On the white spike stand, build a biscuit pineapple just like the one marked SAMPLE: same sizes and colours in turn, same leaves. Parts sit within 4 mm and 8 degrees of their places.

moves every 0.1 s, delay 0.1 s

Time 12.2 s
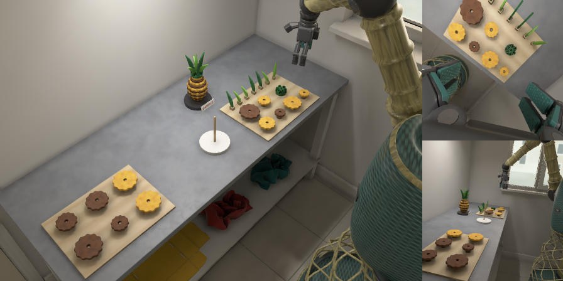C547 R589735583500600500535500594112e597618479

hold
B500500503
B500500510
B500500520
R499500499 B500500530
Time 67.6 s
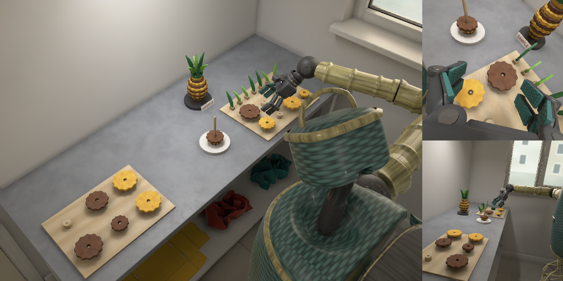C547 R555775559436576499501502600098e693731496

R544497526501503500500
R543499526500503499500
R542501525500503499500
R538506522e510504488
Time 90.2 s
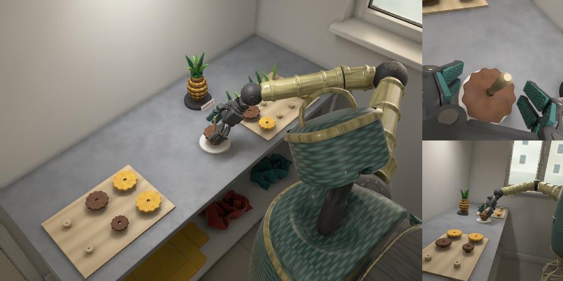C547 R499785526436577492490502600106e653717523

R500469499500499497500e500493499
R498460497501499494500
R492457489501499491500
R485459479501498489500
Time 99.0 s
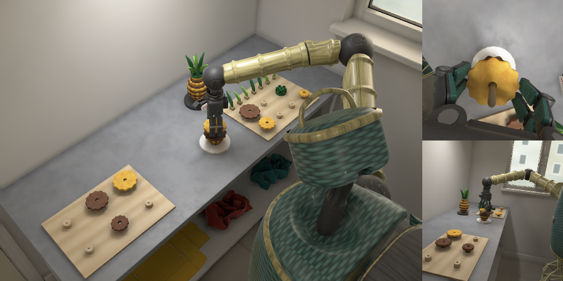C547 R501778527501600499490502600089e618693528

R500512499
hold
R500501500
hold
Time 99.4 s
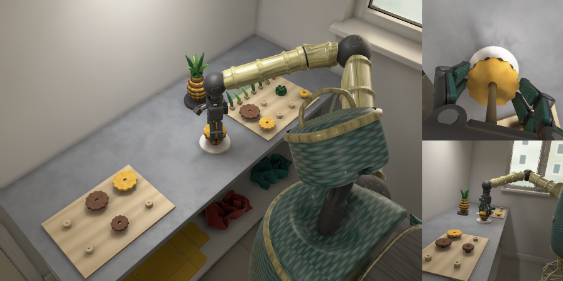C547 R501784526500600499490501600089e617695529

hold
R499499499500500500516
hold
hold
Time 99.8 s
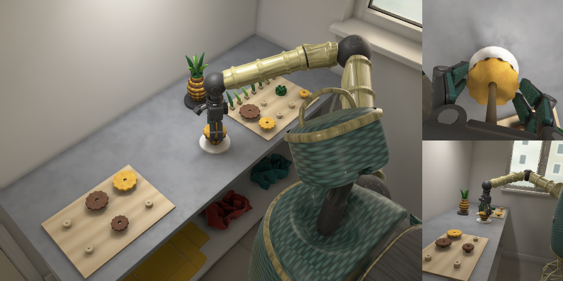C547 R501783526500600499490501600099e617695529

R500500500
R500496500
R500488500
R500476500500501500500e505495498
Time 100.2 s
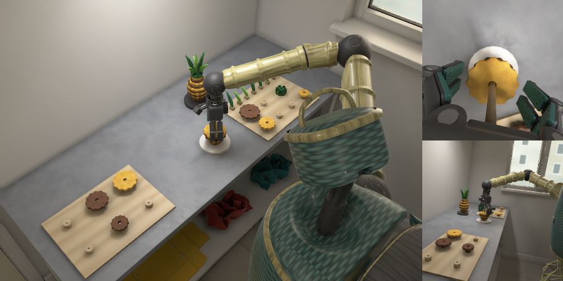C547 R501782526500600498490502600105e617694529

R500465500500502500500
R504459504500504500500
R511457511500506500500e517487493
R521466520500507500500e523496494
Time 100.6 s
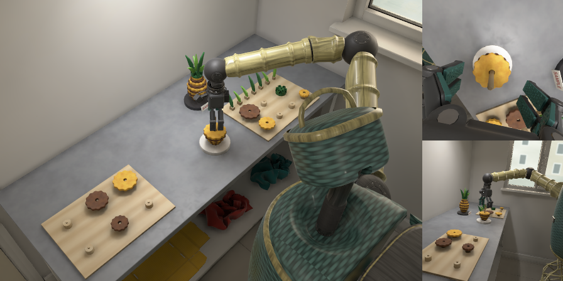C547 R502767528500600499495501600105e620690527

R530484530500507500500e529504495
R534500536500507499500e530510496
R535509537500506499500e529512496
R534513535501506500500e528515496
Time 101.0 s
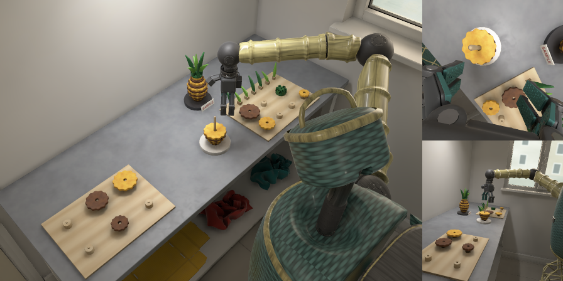C547 R515761541500600498505502600105e632691524

R533515534501506500500e527515496
R532519533501505499500e522516497
R529524530501505499500
R525527525501505500500
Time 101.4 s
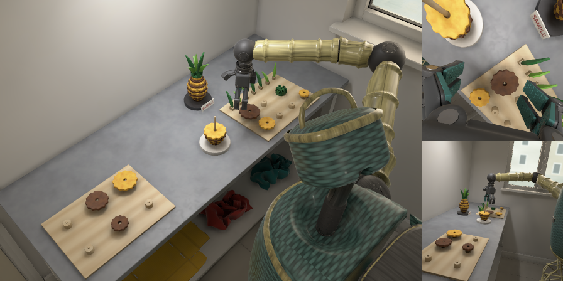C547 R530769556500600499513501599105e643697523

R521529521501504500500
R515527515
R509520509500502499500
R504512505
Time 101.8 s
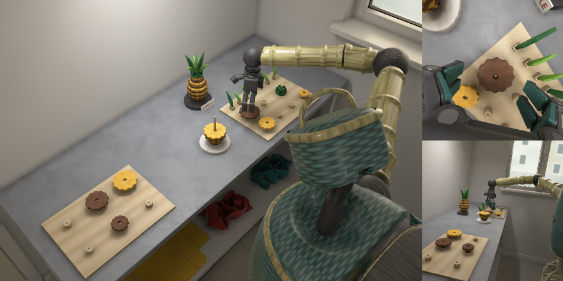C547 R538781564500600499518501598105e649703522

R501504501
R500500499501500500500
hold
hold
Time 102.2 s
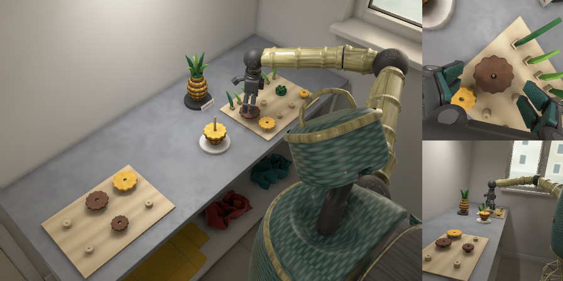C547 R539783565500600500520500598105e649703522

R500506500e501506501
R500512501
R500518501500499500500
R500520500
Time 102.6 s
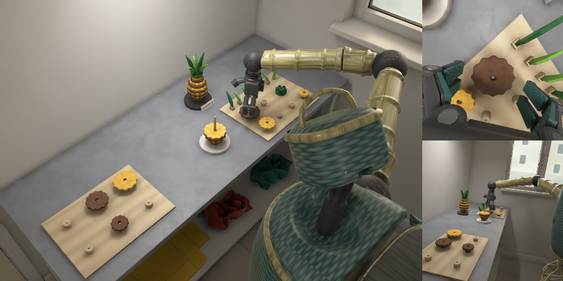C547 R539787566500600500519500598105e649705523

R500517500
R500512500
R500507499
hold
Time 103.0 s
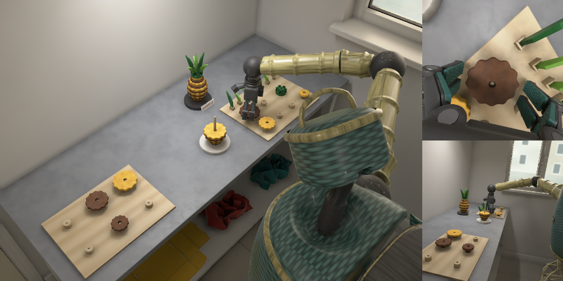C547 R539794566500600500519500598105e648707523

hold
hold
R500499499500500500481
hold
hold
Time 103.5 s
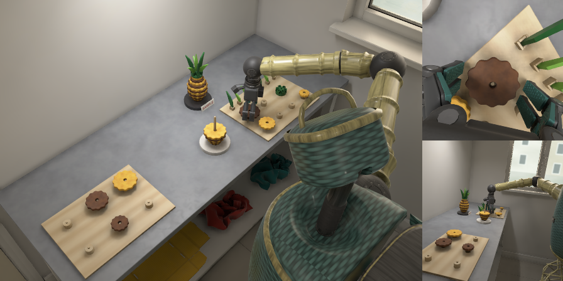C547 R539794566500600500519500598101e648707523

hold
R499495500
R499487500
R497476496
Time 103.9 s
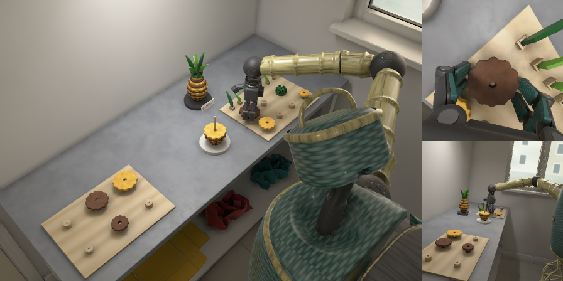C547 R539793566500600500519500598088e648707523

R492466491e501492498
R484460484e494489500
R476462476e488484501
R472463471500499500500e485481501
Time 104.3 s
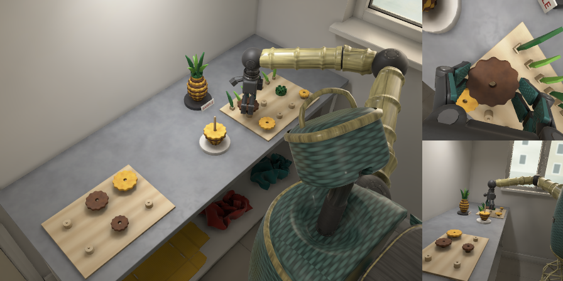C547 R536780562500600500519500598088e648703523

R471464470e481482502
R470466469
R470471468
R469476467499499500500
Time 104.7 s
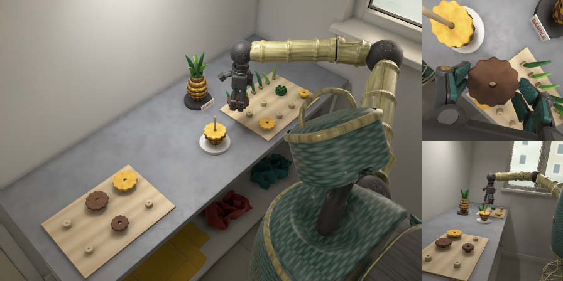C547 R524765549500600500518500598088e640695523

R468483466e473485503
R468490467e471490504
R469496469
R474500473
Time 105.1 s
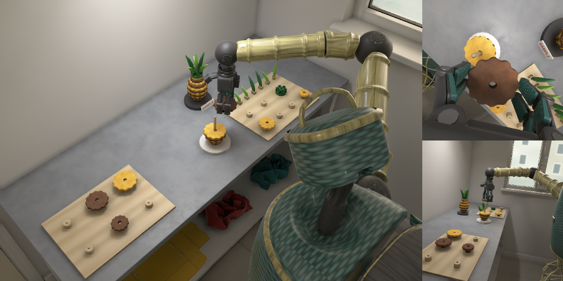C547 R510757535500600500517500599088e629687524

R481500480
R489500489
R496500496
R499500499
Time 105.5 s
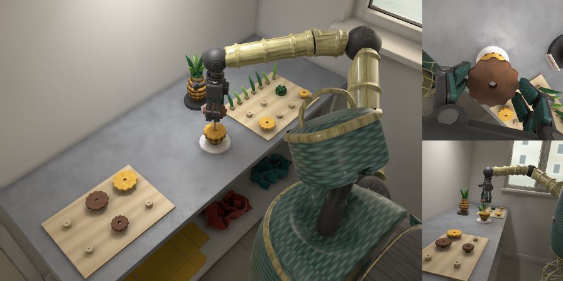C547 R501757526500600500517500599088e620683524

hold
hold
hold
R502506500500499499500
R502512501e500508503
